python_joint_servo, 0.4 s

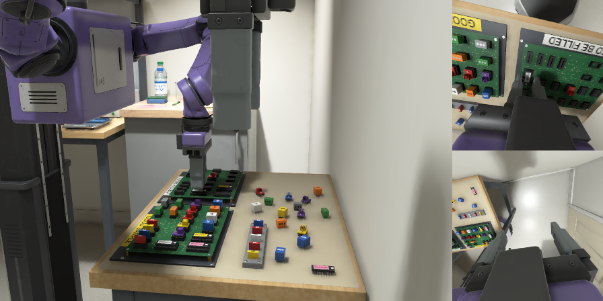R joints 123 56 56 36 -30 -126 20, 520 -632 307, 0 0 -100, 0 -100 0, 94. L joints 102 0 64 99 78 74 74, 363 -85 49, 0 -1 -100, 1 100 -1, 23. Torso joints 744. Base. Camera 560 -996 357, -14 96 -24, 99 14 -1
right.servo_j([2.147, 0.978, 0.973, 0.628, -0.529, -2.196, 0.354])
right.gripper.move(0.094)
left.servo_j([1.776, -0.005, 1.120, 1.727, 1.361, 1.288, 1.284])
left.gripper.move(0.023)
torso.move(0.744)
base.move(0.000, 0.000, 0.000)

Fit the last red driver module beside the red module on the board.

right.servo_j([2.146, 0.976, 0.973, 0.626, -0.529, -2.195, 0.354])
left.servo_j([1.804, 0.057, 1.104, 1.639, 1.432, 1.306, 0.728])
